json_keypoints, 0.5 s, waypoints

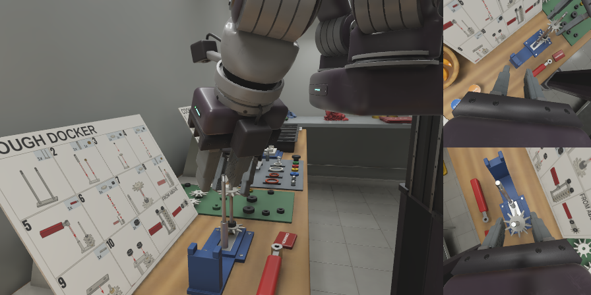R 328 116 117, 17 50 -85, 95 -31 0, 54. L 312 347 213, 30 -44 -84, -83 -56 -1, 32. Base. Camera 246 719 326, 16 -97 -19, -99 -16 -2
{"right": {"points": [307.8, 55.8, 218.8, 293.0, 127.9, 117.0, 363.1, 104.7, 117.2]}, "left": {"points": [275.5, 400.4, 314.5, 290.4, 332.6, 213.2, 333.6, 361.7, 213.5]}, "base": [0.0, 0.0, 0.000]}

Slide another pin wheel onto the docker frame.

{"right": {"points": [308.1, 55.4, 212.5, 299.2, 125.5, 110.8, 357.7, 106.2, 111.1]}, "base": [0.0, -0.1, 0.000]}
